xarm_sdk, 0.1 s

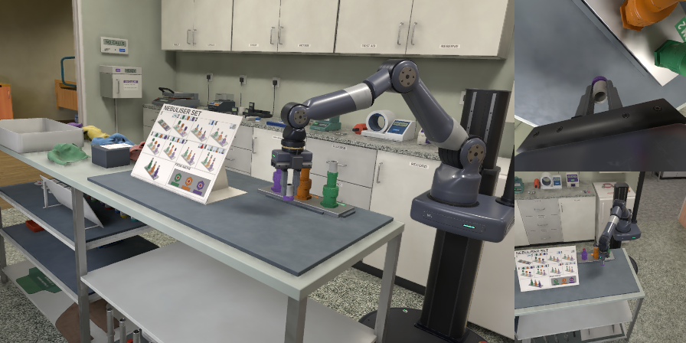R 566 -326 82, 0 0 -100, -85 53 0, 23. Base. Camera 1486 324 421, -74 -63 -25, -66 75 6
arm.set_servo_cartesian([566.1, -326.2, 82.2, 180.0, -0.2, -121.9])
arm.set_gripper_position(177)
base.move(0.0, 0.0, 0.0)

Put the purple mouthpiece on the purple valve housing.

arm.set_servo_cartesian([560.1, -332.4, 103.4, 179.9, -0.2, -112.9])
arm.set_gripper_position(83)
base.move(0.0, -0.2, 0.0)
